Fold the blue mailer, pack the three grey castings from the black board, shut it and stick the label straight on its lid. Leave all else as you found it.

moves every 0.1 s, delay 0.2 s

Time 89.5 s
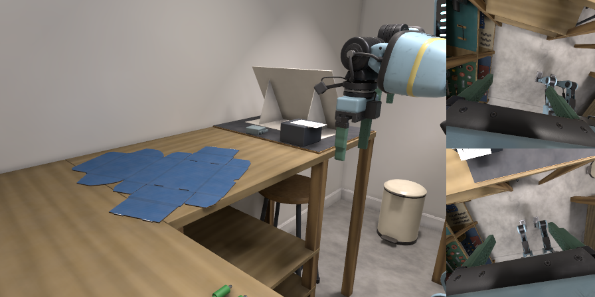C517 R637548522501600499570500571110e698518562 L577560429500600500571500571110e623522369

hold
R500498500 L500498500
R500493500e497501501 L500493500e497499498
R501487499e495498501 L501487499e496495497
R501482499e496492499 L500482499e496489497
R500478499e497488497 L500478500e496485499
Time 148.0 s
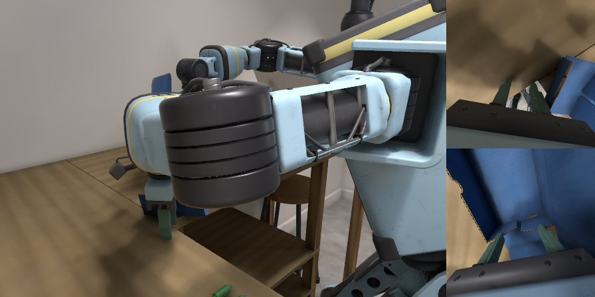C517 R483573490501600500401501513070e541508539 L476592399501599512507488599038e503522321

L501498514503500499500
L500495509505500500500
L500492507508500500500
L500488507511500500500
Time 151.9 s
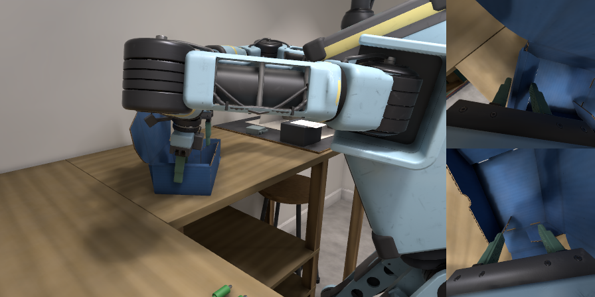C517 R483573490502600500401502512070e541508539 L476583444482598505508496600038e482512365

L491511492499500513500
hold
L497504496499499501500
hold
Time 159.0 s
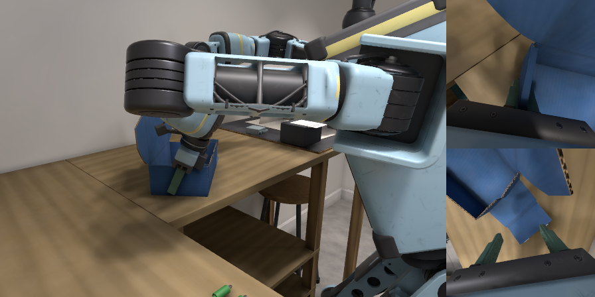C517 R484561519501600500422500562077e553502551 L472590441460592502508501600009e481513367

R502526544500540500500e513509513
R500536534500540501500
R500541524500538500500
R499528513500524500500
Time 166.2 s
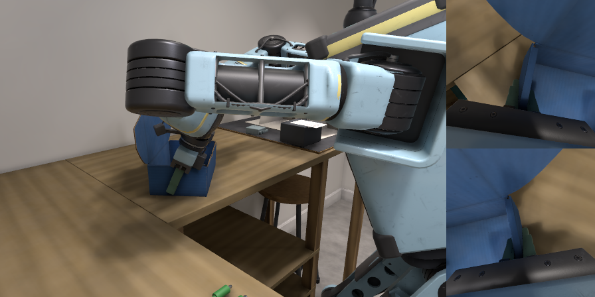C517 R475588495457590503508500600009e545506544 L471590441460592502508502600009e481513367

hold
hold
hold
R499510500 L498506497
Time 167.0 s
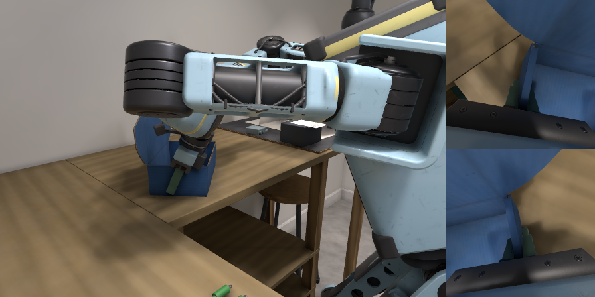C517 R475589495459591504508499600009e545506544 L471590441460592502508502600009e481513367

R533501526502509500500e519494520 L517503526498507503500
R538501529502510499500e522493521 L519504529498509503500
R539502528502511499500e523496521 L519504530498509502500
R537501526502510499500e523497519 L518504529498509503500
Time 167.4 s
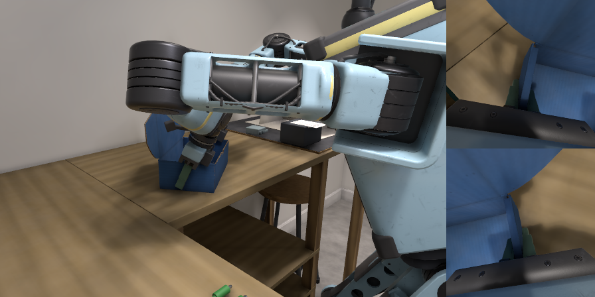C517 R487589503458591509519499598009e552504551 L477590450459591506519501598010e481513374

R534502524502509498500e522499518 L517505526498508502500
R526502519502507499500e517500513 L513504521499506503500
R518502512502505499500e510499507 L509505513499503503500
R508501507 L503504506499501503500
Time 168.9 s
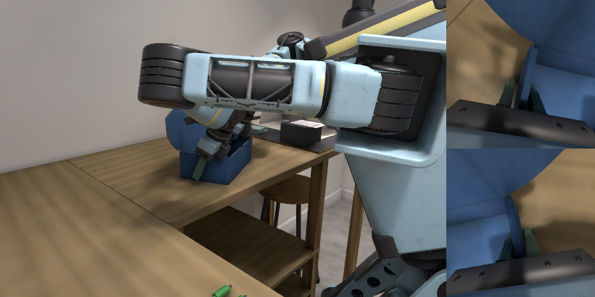C517 R506588516462591516535498594025e566502563 L487589465461591513535502594032e482514389

hold
R500497500500500500500 L501500499499500501500
R502487499499500498500 L503491497498500499500
R506474497498500495500 L506477496498499497500
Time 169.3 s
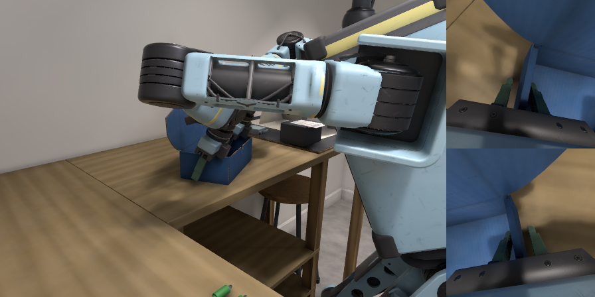C517 R506588516463591517535497593034e566502563 L487589464461591512535502594035e482514389

R512462494497500493500 L510462494498499494500e502476492
R516457493497500492500 L514457493497500492500
R518456493497500491500e516473499 L516456493497500492500
R515467494497500493500 L513467495497500494500
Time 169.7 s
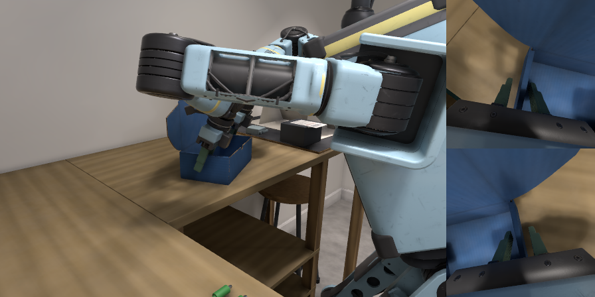C517 R509578515468594515535497594034e570496563 L489580463466594509534503594035e482508387

R507484496 L506484498
hold
hold
L500500500
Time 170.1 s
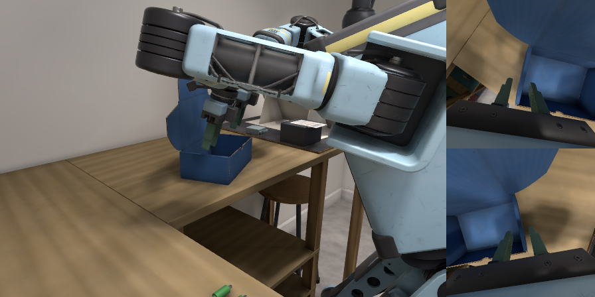C517 R515564513477597511535497594034e575488563 L494566461474596506535504594035e483501385

R500500500
hold
R501500501 L500500499
R502499501
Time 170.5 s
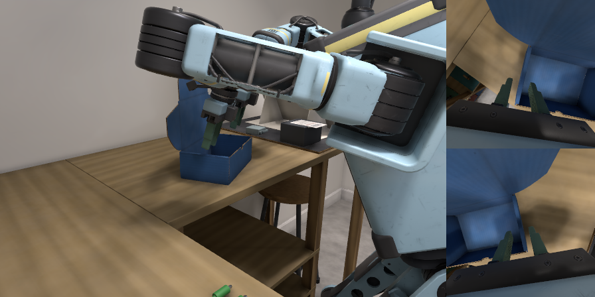C517 R514564513477597511535497594034e575488563 L494566461474596506535504594035e483501385

hold
hold
hold
L500501500
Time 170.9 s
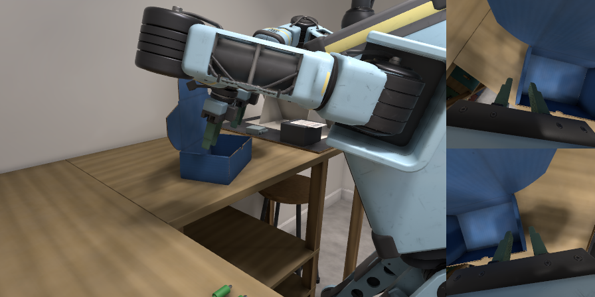C517 R515564513477597511535497594034e575488563 L494566461474596506535504594035e483500385

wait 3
R500497500e499506503 L500497500e498504500
R500489499e500516508 L500488500e499510498
R499479500501500501500e501517509 L500478501501500501500e501510497
R499473501e503511505 L500472501e504504497
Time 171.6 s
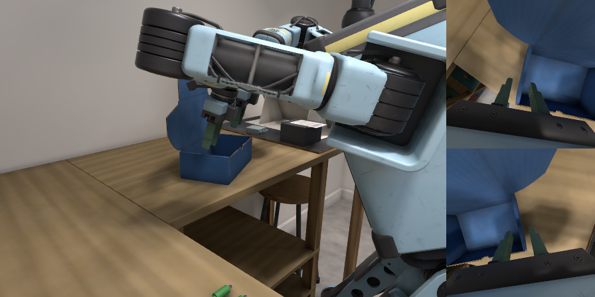C517 R515563513477597511535497594034e575489564 L494565460474596506535504594035e483501385

R501472500500500501500e504510502 L500472500500500501500e506503498
R501475500e504509500 L500475500e508503499
R500481500e504509497 L500480500e510504499
R500490500500500499500e503511494 L500489500500500499500e513507498
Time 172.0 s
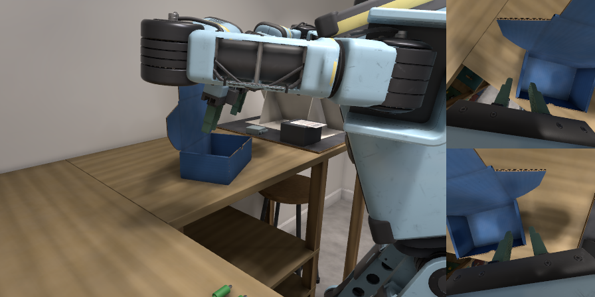C517 R515552513475596512535497594034e576495566 L494554461473596507535503594035e484504384

R500501500500500498500e502517494 L500501500500500498500e511514499
R500506500e500516496 L500506500e506515501
Re499510499
R500498500500500500500
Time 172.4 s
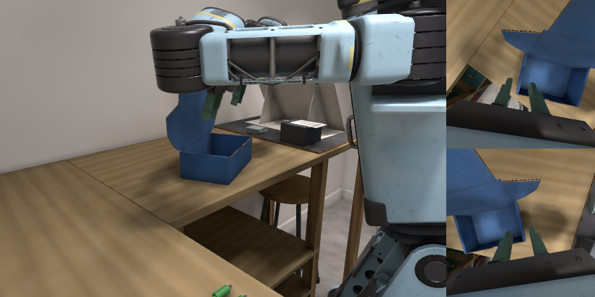C517 R515546513476596512535497594034e578499564 L494548460474596507535503594035e489506383

R500497500
hold
B497504502
B492511504
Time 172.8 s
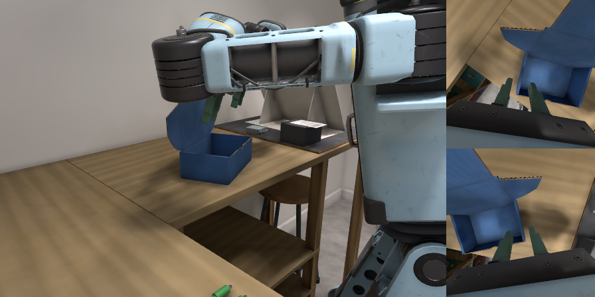C517 R515547513477597512535497594034e578502564 L494550460474596506535503594035e490509383

B485519507
B481525509
B479529510
B479528509
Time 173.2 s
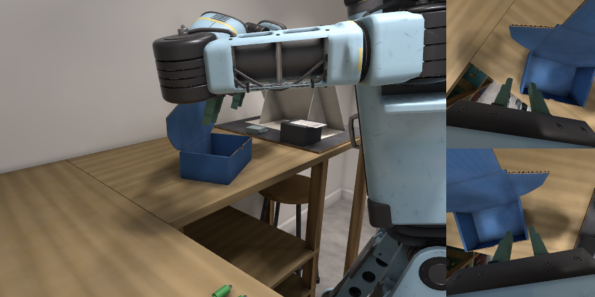C517 R515548507477597511534497594034e578502559 L495550455474596506534503594035e492509377

B482523508
B488516506
B495508503
hold
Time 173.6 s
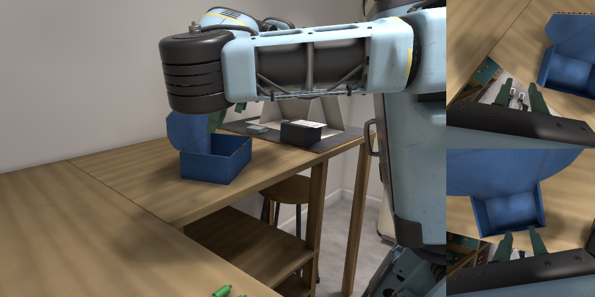C517 R517547489477597511531496595034e578502544 L499549436474596506531503595035e497509360

hold
hold
hold
hold
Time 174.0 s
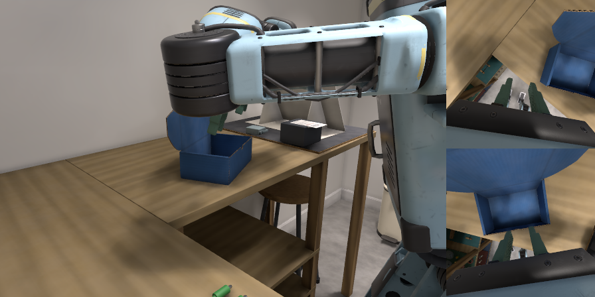C517 R517547487477597511530497595034e578502541 L499550434474596505531503595035e498509357

hold
hold
hold
Re501491500
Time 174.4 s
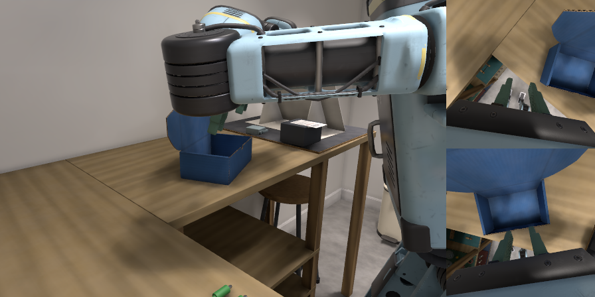C517 R517547487477597511530497595034e578502541 L499549434474596505531503595035e498509357

Re502479501
Re502473500
Re502473499
Re502472497
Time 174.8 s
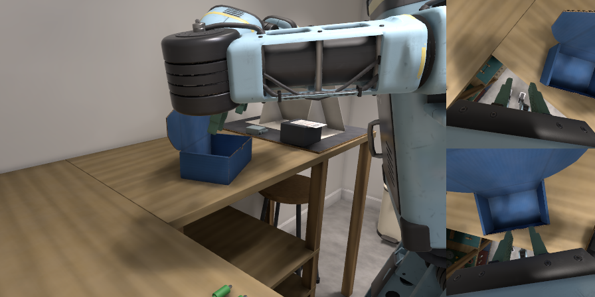C517 R517547487477597511531497595034e578498541 L499549434474596505531503595035e498508357

Re502473496
Re502473495
Re501472493
Re501472492
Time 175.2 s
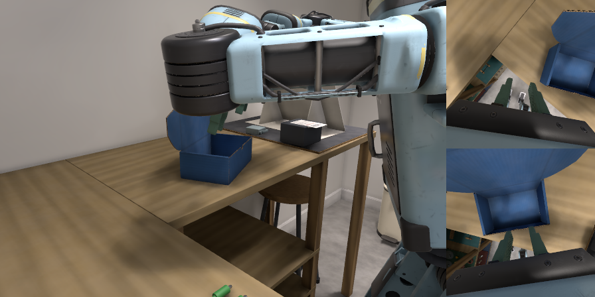C517 R517547487477597511531497595034e579486540 L499549434474596505531503595035e498508357

Re501473491
Re501475490
hold
hold
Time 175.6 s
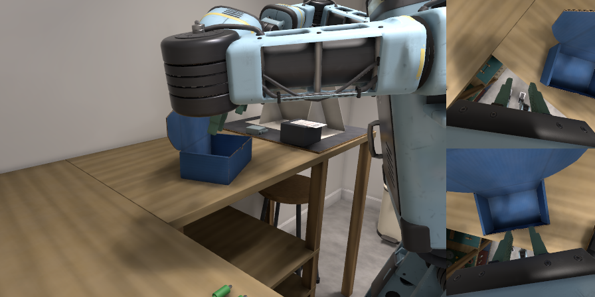C517 R517548487477597511531497595034e580474537 L499549434474596505531503595035e498509357

hold
hold
hold
R506501527499502499540 L498498498499506498500
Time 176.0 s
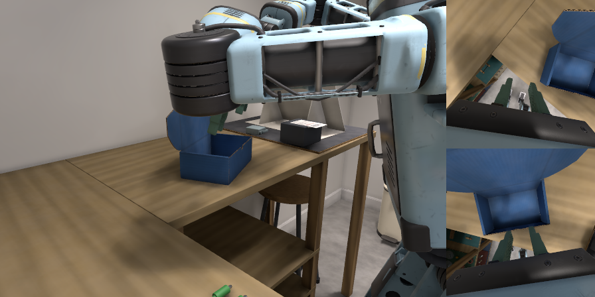C517 R517547487477597511531497595034e580471535 L499549434474596505531503595035e498509357

R512503554498505497540e538510526 L496497495498512497500
R515505566497506496540e544514527 L495497496497514497500
R515505564497506496529e542516523 L495497496497514496500
R515506563498506496500e538520519 L494496494497514496500
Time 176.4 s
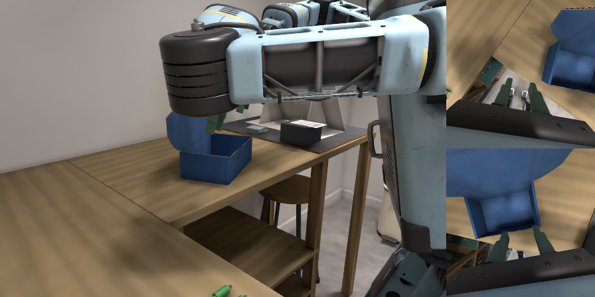C517 R520548499479597510534497594057e588473541 L498549433477597506539504592035e498508355

R515507563498506496500e534525516 L494497493497515496500
R514506564498506497500e530521512 L495497494497515497500
R515508564498506496500e525515508 L495498495497514497500
R514507563498506496500e518511505 L494497495497514496500
